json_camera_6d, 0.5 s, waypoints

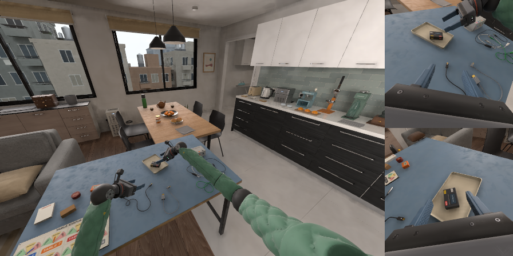R -253 236 998, -82 45 35, 13 -45 88, 80. L -320 325 752, 33 17 93, 92 18 -36, 65. Camera 744, 0 -89 -45
{"right": {"position": [-0.253, 0.236, 0.998], "rotation": [-0.556, -0.768, -0.316, 0.126, -0.454, 0.882], "gripper": 0.080}, "left": {"position": [-0.320, 0.325, 0.752], "rotation": [0.229, -0.969, 0.096, 0.916, 0.181, -0.359], "gripper": 0.065}}

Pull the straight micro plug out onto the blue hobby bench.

{"right": {"position": [-0.227, 0.208, 0.981], "rotation": [-0.555, -0.770, -0.316, 0.124, -0.452, 0.883], "gripper": 0.080}, "left": {"position": [-0.319, 0.325, 0.752], "rotation": [0.229, -0.969, 0.096, 0.916, 0.181, -0.359], "gripper": 0.065}}
